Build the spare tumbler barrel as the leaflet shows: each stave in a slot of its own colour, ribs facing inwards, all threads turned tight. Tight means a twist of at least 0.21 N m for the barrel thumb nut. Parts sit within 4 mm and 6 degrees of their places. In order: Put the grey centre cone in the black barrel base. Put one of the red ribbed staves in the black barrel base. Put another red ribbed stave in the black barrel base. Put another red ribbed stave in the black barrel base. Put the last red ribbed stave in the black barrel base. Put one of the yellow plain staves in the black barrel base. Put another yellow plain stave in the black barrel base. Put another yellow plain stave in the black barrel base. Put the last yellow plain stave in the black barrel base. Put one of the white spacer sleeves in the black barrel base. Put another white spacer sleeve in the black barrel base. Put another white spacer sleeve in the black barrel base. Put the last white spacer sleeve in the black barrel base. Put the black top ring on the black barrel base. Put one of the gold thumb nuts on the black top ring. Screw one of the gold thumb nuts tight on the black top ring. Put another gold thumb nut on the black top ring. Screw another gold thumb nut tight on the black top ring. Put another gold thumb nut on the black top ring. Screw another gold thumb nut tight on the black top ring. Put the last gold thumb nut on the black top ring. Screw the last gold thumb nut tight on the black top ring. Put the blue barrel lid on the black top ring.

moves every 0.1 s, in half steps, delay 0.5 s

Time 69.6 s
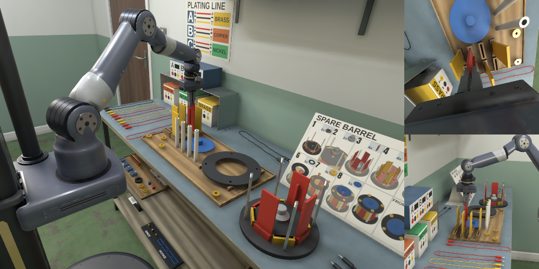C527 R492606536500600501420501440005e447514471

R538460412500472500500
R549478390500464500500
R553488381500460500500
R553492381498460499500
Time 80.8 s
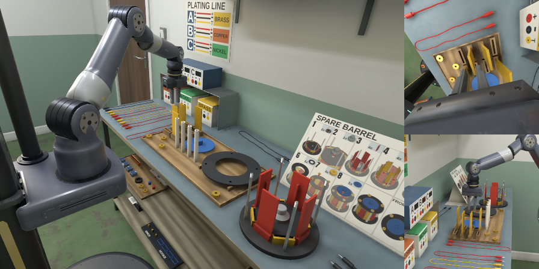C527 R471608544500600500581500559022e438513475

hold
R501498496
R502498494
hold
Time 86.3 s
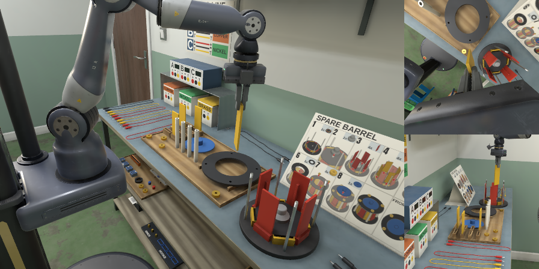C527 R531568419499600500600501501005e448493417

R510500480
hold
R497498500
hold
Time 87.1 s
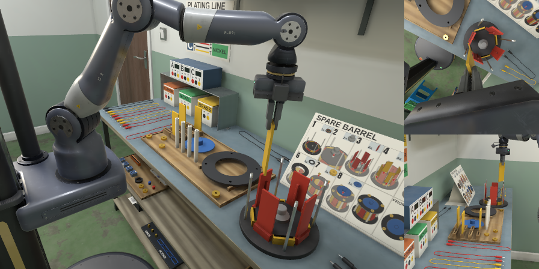C527 R544569391499600499599500487005e462502406

hold
hold
hold
R498518499
R497542498502502501500
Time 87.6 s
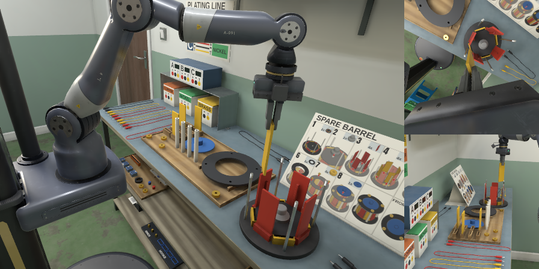C527 R544569392499600499599500487005e462502406

R497576498
R498598499
R497610500
R497608500
R497590500
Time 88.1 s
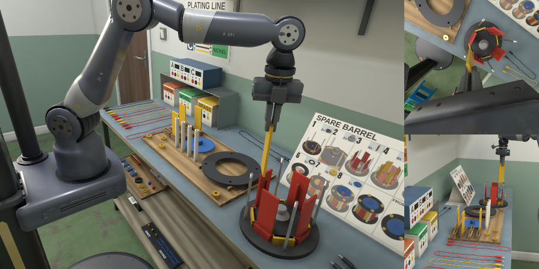C527 R544572392499600499599500487005e462501406

R499570502
R499548502
R498530499
R498514499
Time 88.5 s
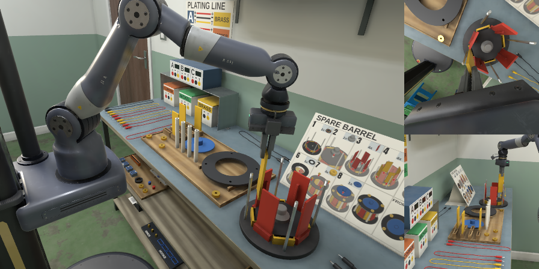C527 R544593392499600500599501486005e466505405

hold
hold
R497498500
R497500500
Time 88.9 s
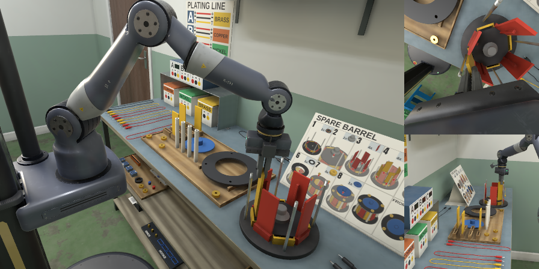C527 R544607392499600500599501486005e470509405

R500504500
R500506500
R499504502
R497506500
R497508500
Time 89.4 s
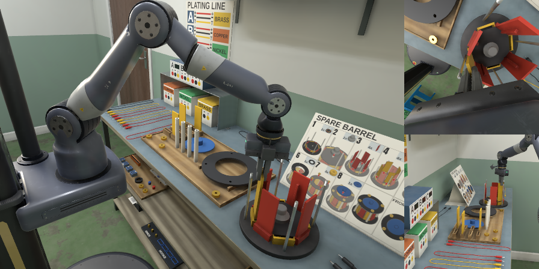C527 R544609392499600500599501486005e471510404

R498510499
R498508499
R497508500
R497508500
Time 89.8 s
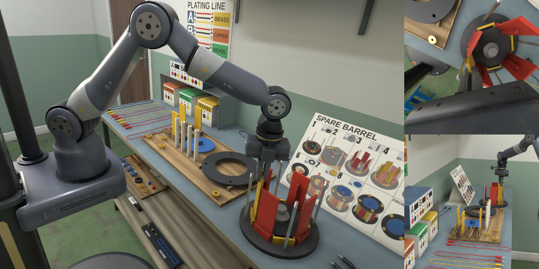C527 R544610392499600500599501486005e471510404

R499510502
R500508500
R498508499
R497508500
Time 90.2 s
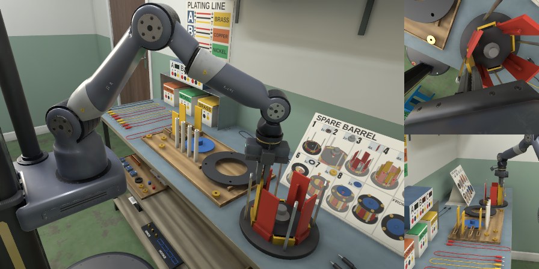C527 R544612392499600500599501486005e472511404

R497508500
R499508502
hold
R497498500
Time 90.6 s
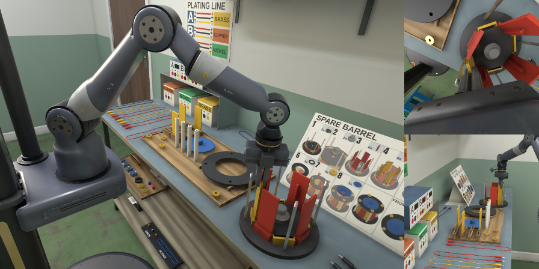C527 R544614392499600500599501486005e473512404

hold
hold
hold
hold
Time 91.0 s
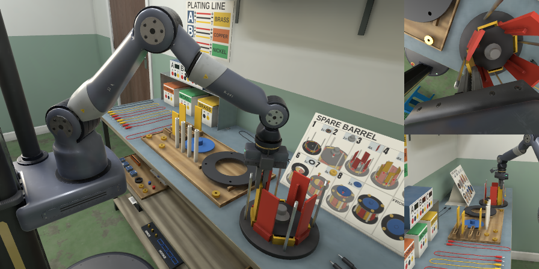C527 R544616392499600500599501486005e474512404

hold
R500498500500500500510
R500498500500500500508
hold
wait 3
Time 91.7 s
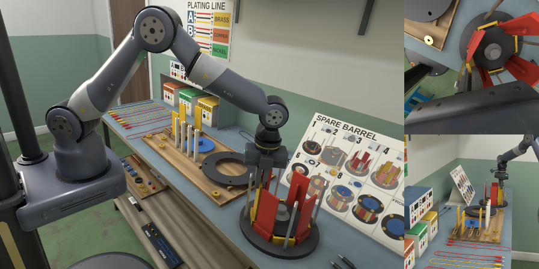C527 R544616392499600500599501486005e474512404

R498478499
R497454500
R494430508501498498500
R489424522500496500500
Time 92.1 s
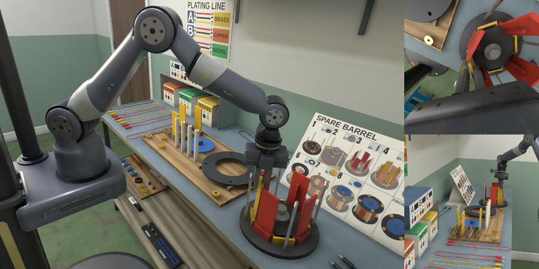C527 R544616392499600500599501486013e474512404

R476438554500492500500
R463460587500488500503
R454480612500486500500
R450496622500484500500
R449504623502482501500
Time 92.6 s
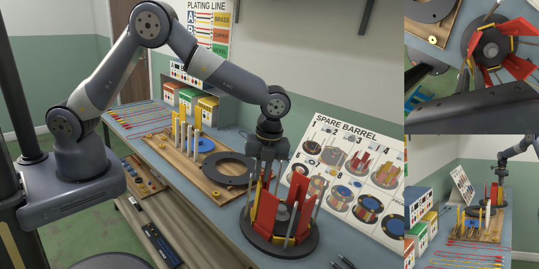C527 R544607392500600500599500487013e470509405

R449504623502482501500
R449504623500482500500
R449506623500484500500
R449506623502484501500
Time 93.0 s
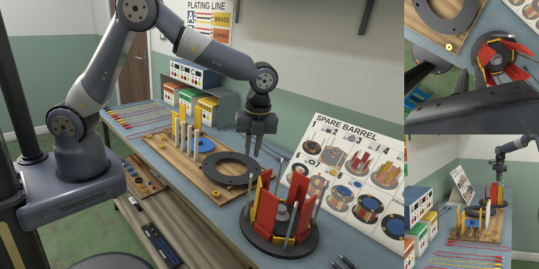C527 R537598409500600500600500495016e462501413

R449506623502482501503
R448506625503482500500
R448504625503482500500
R450504622502484501500
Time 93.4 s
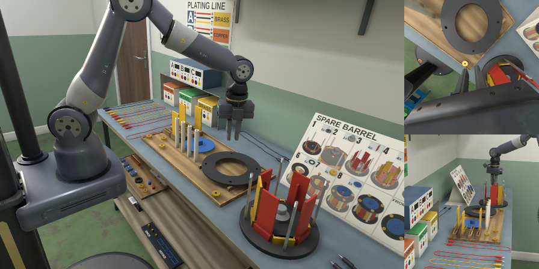C527 R526599436500600499600500508016e455497424

R450506622502484501500
R449506623502482501500
R451504624500482500500
R450506622500484500500
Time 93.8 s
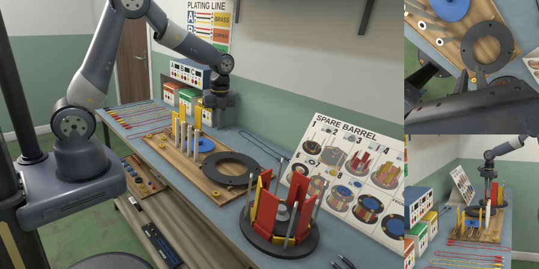C527 R515600463500600500598500521019e450496434

R450506622503482500500
R451506620503482500500
R450504622502484501503
R450506622502484501500
